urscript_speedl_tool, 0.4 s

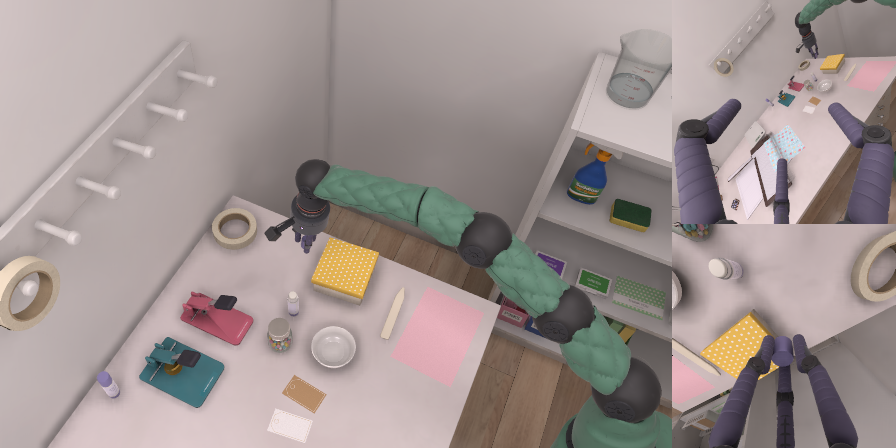R -34 1212 813, -8 99 6, -92 -10 39, 26. L 221 859 89, -54 30 79, 84 14 52, 102. Camera 1353, 2 81 58, 100 -3 0

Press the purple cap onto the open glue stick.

speedl(in_tool([0.204, -0.024, -0.025, 0.17, 0.04, -0.14]), a=5) # right
rq_move(254) # right
speedl(in_tool([0.000, 0.000, 0.000, 0.00, 0.00, 0.00]), a=5) # left
rq_move(0) # left
